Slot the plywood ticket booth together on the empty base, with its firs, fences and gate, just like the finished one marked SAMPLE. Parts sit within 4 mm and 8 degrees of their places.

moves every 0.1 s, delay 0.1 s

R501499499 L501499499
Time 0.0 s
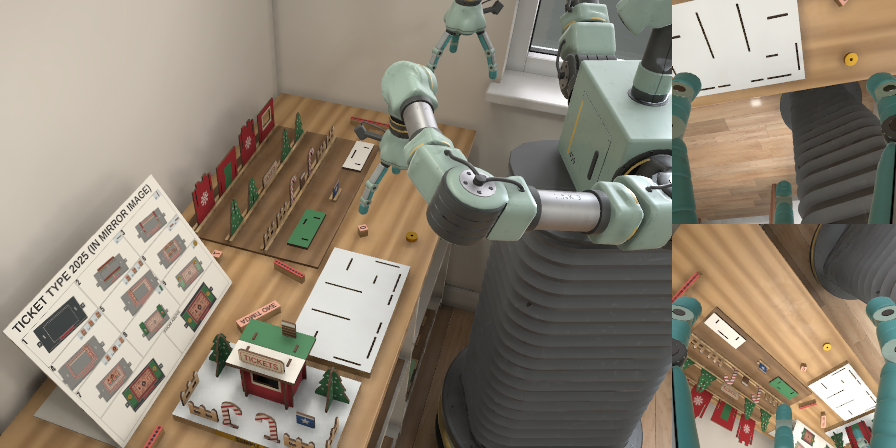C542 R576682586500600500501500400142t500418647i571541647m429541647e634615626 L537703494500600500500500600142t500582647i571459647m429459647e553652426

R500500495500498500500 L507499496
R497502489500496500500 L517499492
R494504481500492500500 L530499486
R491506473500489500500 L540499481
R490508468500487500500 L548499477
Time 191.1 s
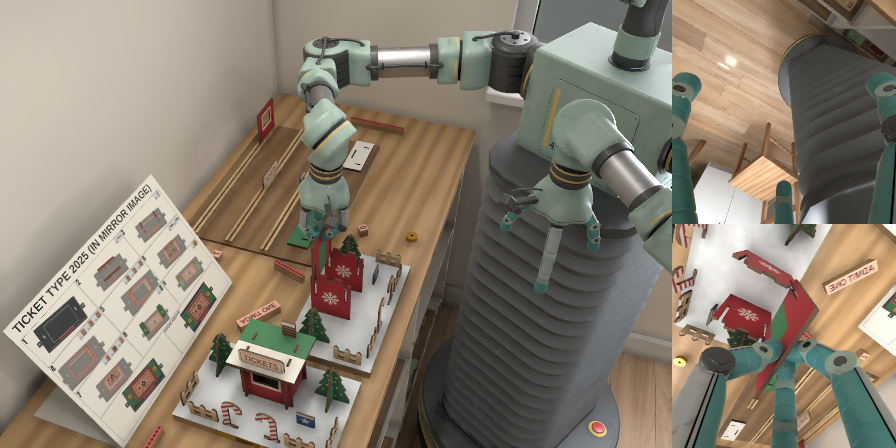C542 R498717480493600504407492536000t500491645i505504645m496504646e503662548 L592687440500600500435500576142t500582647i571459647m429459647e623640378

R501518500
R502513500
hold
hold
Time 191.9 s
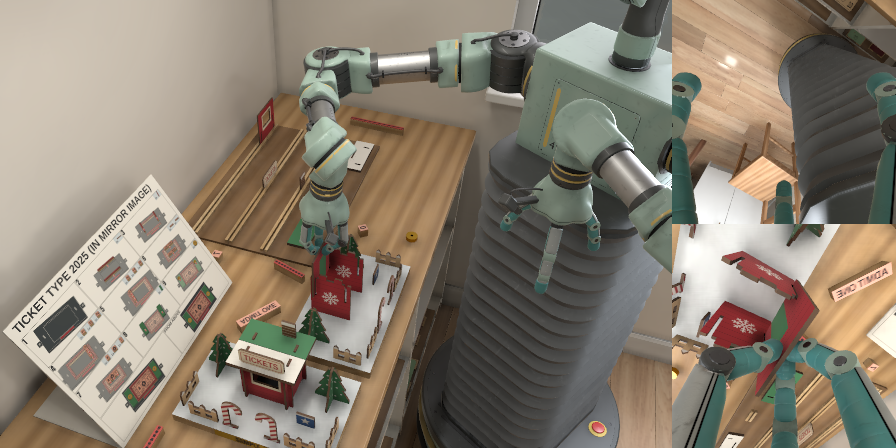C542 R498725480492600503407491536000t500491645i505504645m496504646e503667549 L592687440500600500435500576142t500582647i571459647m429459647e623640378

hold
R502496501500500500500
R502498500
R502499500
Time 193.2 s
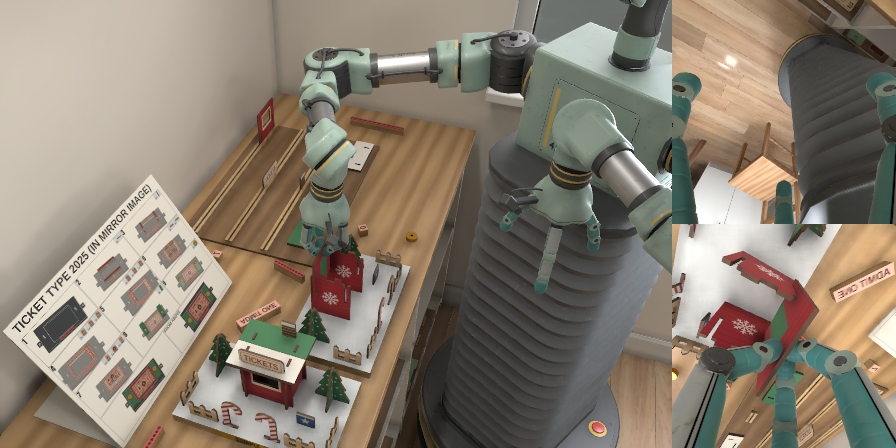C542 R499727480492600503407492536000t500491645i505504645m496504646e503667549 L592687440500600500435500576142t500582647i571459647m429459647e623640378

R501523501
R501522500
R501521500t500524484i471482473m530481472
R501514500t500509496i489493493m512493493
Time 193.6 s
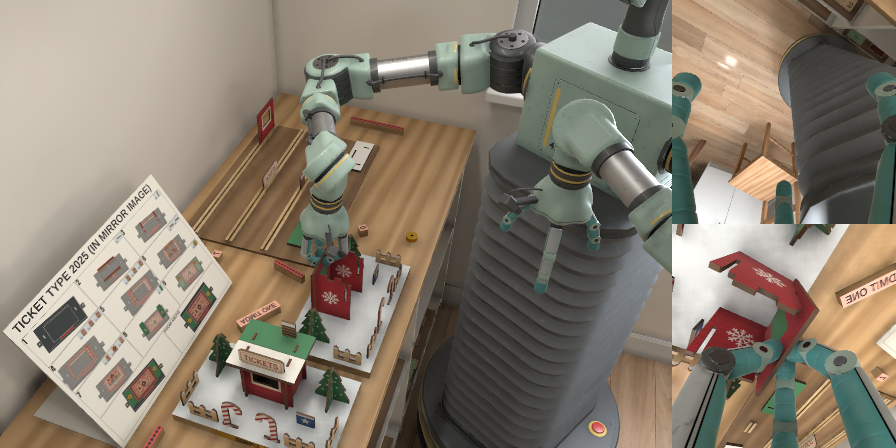C542 R499734480492600504407492536000t500491645i505504645m496504646e504671549 L592687440500600500435500576142t500582647i571459647m429459647e623640378

R501509500t500499500i501500500m499500500
R501504500t500498500i501501500m499501500
Rt500498499i502501499m498501499
Rt500497499i503502499m497502499
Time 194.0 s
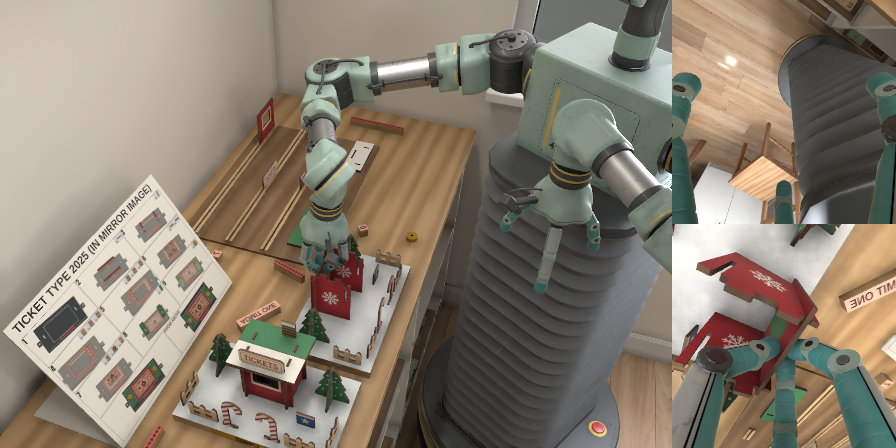C542 R498738480492600504407492536004t500487646i508505646m494505647e504673548 L592687440500600500435500576142t500582647i571459647m429459647e623640378

Rt500493500i507503500m492504500
Rt500493501
Rt500498501i505502501m494502501
Re502509498
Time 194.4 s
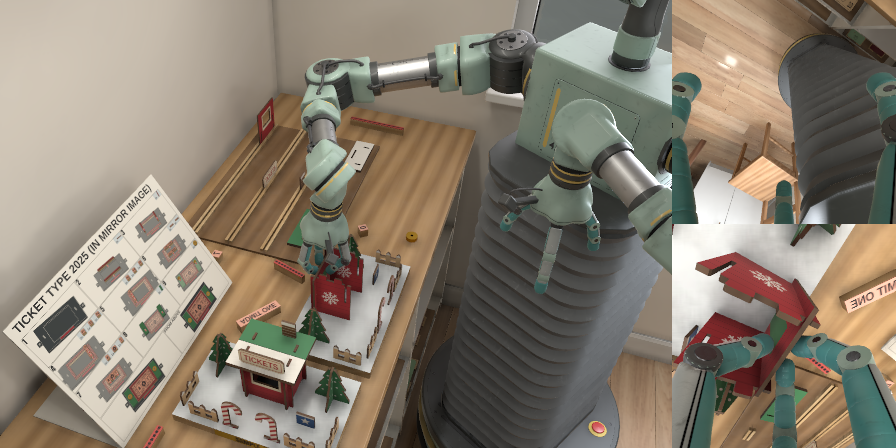C542 R498738480492600504407492536018t500480646i514508646m487509647e504674548 L592687440500600500435500576142t500582647i571459647m429459647e623640378

Rm498500500e504518498
Re506525498
Re507528497
Re508529496
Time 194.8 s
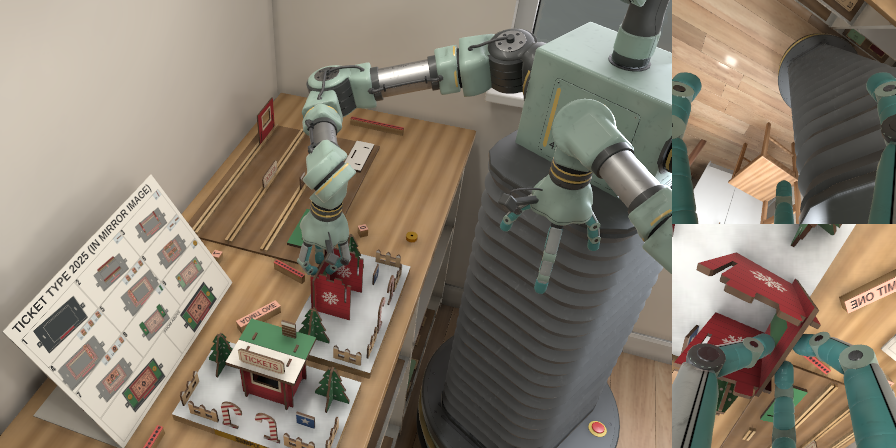C542 R498738480492600503407492536019t500482647i515509646m485509647e505678549 L592687440500600500435500576142t500582647i571459647m429459647e623640378

Re508528495
Re509527494
R502498500e508524494
Re506516495
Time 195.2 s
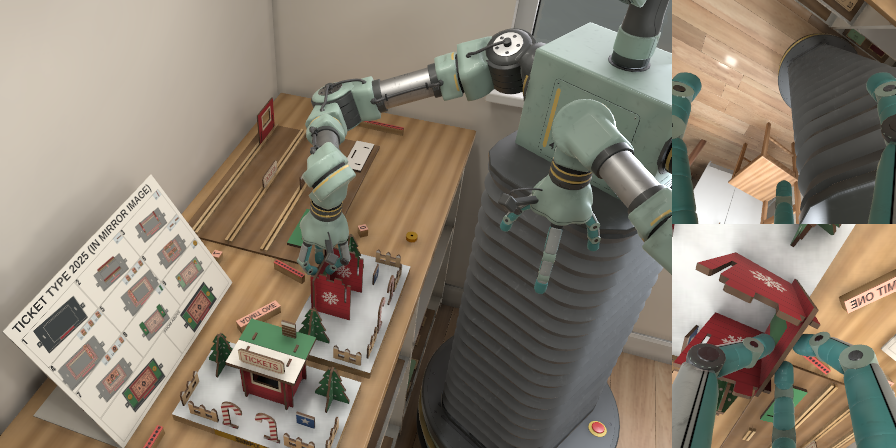C542 R498738480492600503407492536019t500482647i515509646m484509647e508687548 L592687440500600500435500576142t500582647i571459647m429459647e623640378

hold
hold
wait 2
R500494500
R499488501
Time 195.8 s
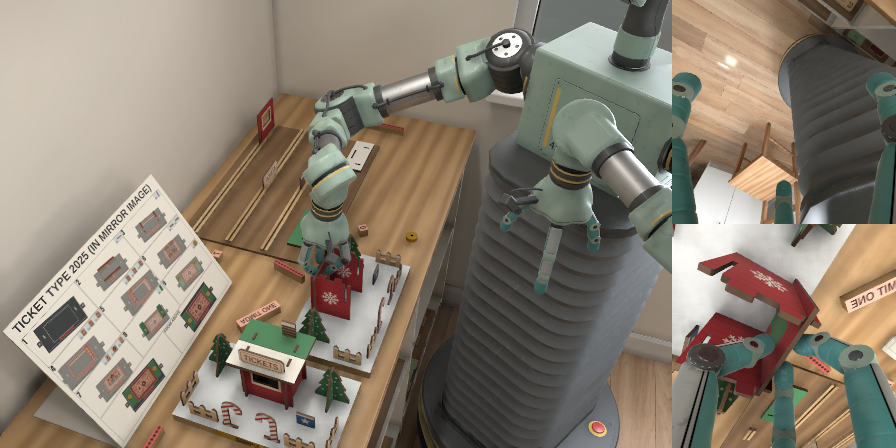C542 R499738480492600504407492536019t500482647i515509646m484509647e509691547 L592687440500600500435500576142t500582647i571459647m429459647e623640378

R499478501e493481499
R500471503e490472501
R497467514500503500500e490466512
R494469529500508500500e492465526
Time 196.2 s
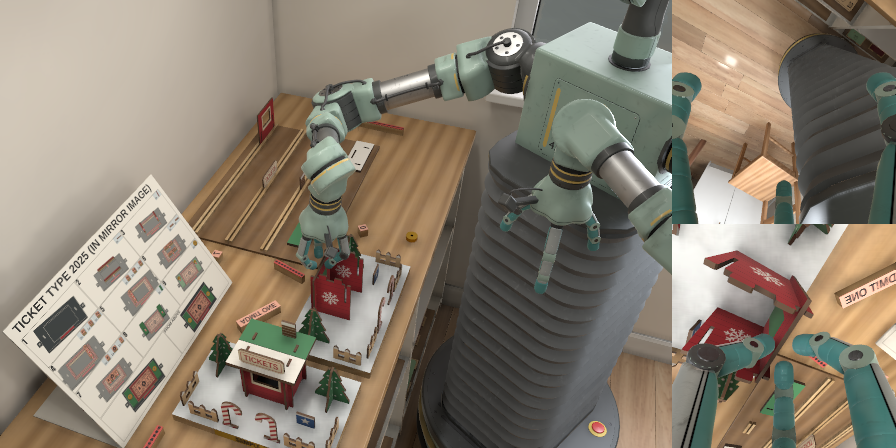C542 R498733481492600504407491536019t500482647i515509646m484509647e508686548 L592687440500600500435500576142t500582647i571459647m429459647e623640378

R489475547499519499500e497467542
R486482558499530498500e503473554
R484489565498538497500e509481558
R483492567498542498500e514488558
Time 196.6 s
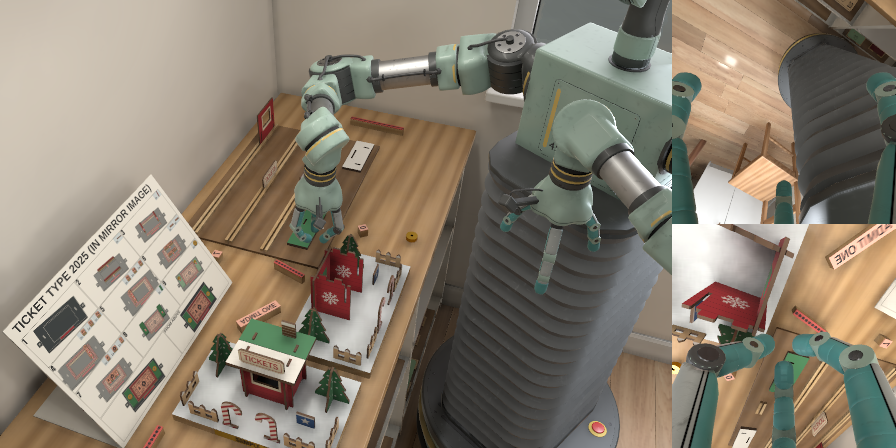C542 R495724493493600504414492551019t500482647i515509646m484509647e506675560 L592687439500600500435500576142t500582647i571459647m429459647e623640378

R483496568498542498500
R483497568498542499500
R483498568497542499500
R483498567497542499500
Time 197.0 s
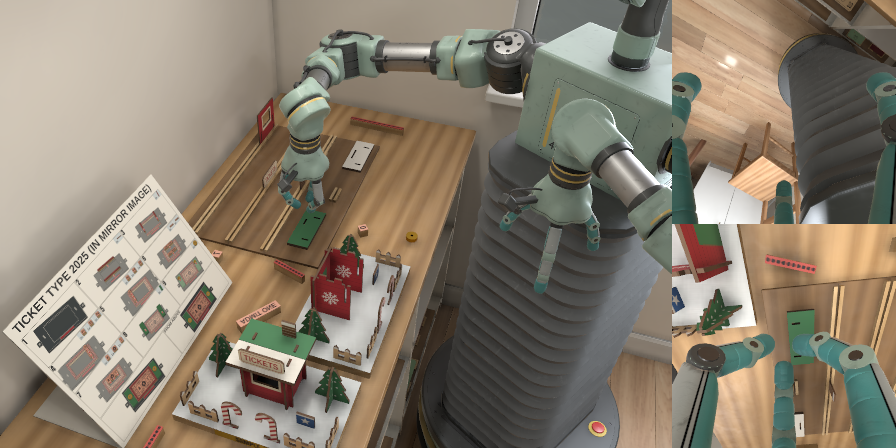C542 R489723515498600503447496584019t500482647i515509646m484509647e512671580 L592687440500600500435500576142t500582647i571459647m429459647e623640378

R483498568497543499500
R483498568497542500500
R483499568497542500500
R484498567497542501500
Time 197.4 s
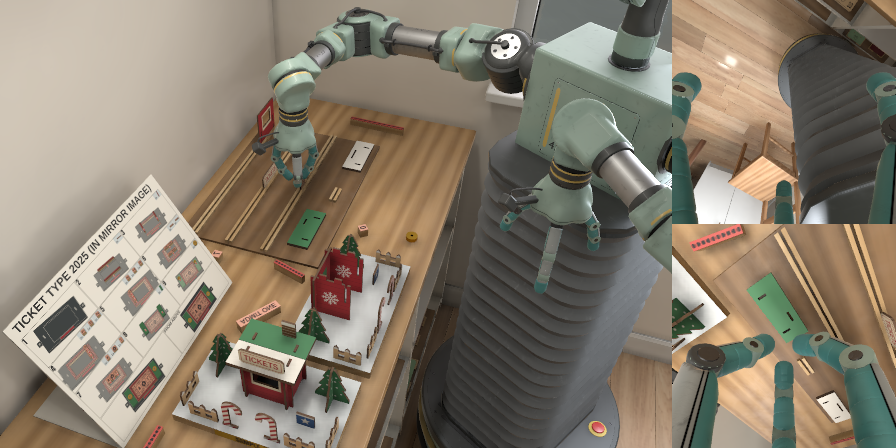C542 R484723537500600500492500600019t500482647i515509646m484509647e521666597 L592687440500600500435500576142t500582647i571459647m429459647e623640378

R484498567497542501500
R484498567498543502500
R483498568498542502500
R483499568498542502500
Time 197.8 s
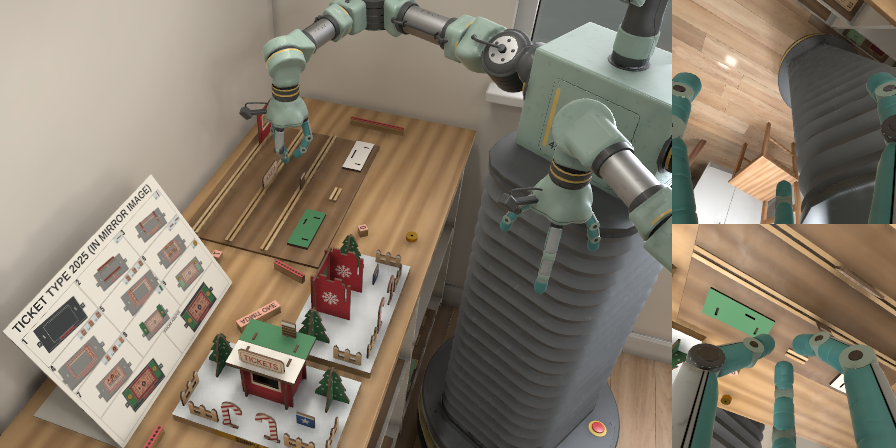C542 R478723559498600497539503592019t500482647i515509646m484509647e531655608 L592687440500600500435500576142t500582647i571459647m429459647e623640378

R483499568498542502500
R484499567498542503500
R484498567498542503500
R484498567499542504500
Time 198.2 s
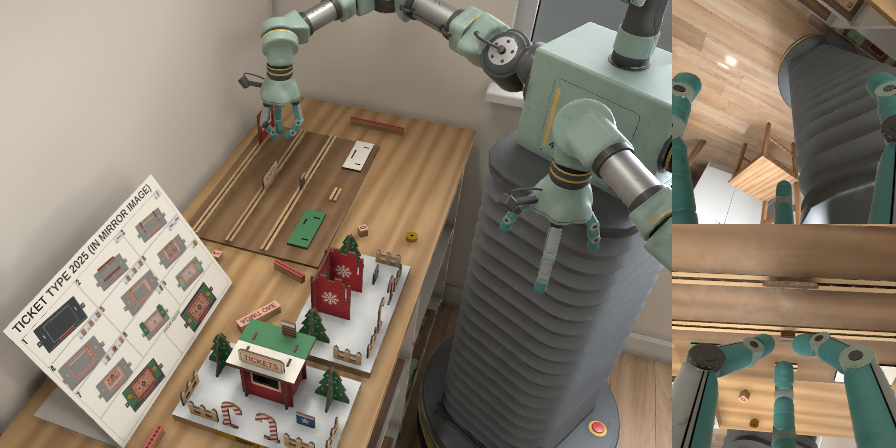C542 R472723581495600496577506563019t500482647i515509646m484509647e537647613 L592687440500600500435500576142t500582647i571459647m429459647e623641378

R484499567499542504500
R484500567500542504500
R484501567500542503500
R484504566500542503500
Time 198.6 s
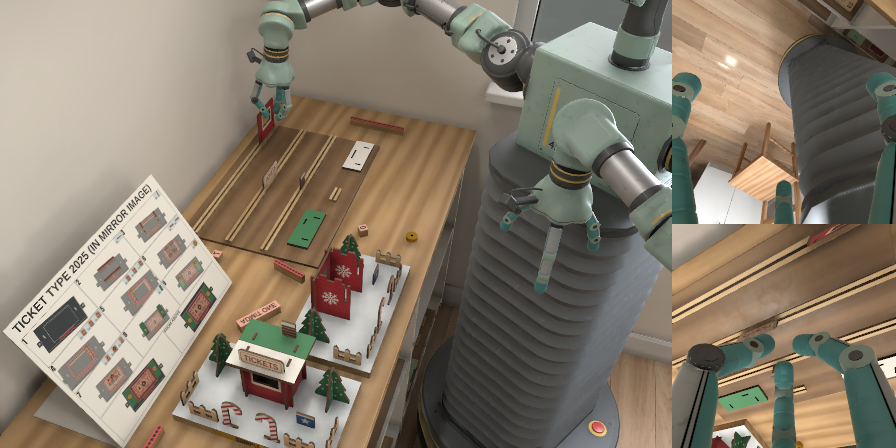C542 R466723604489599498597511521019t500482647i515509646m484509647e540645615 L592687440500600500435500576142t500582647i571459647m429459647e624641378

R484508564500538503500
R486512560501531503500
R490515546501521502500
R494517531
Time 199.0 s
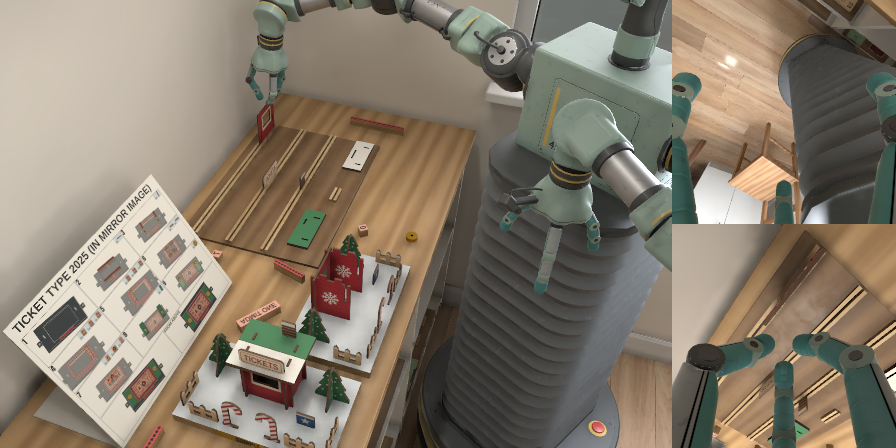C542 R461726625487599503596513477019t500482647i515509646m484509647e536650612 L592687440500600500435500576142t500582647i571459647m429459647e624641378

R497516515501505501500
R500513506
hold
hold
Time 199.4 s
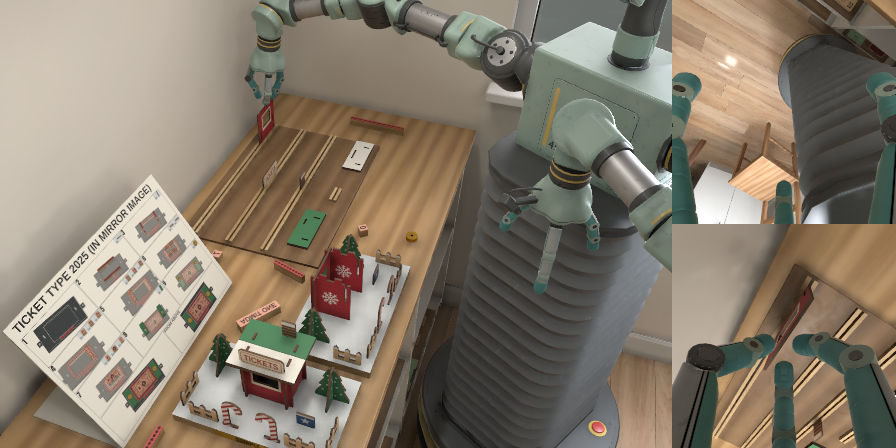C542 R459732633486599505593514467019t500482647i515509646m484509647e532656609 L592687440500600500435500576142t500582647i571459647m429459647e624641378

R502499500
hold
hold
hold
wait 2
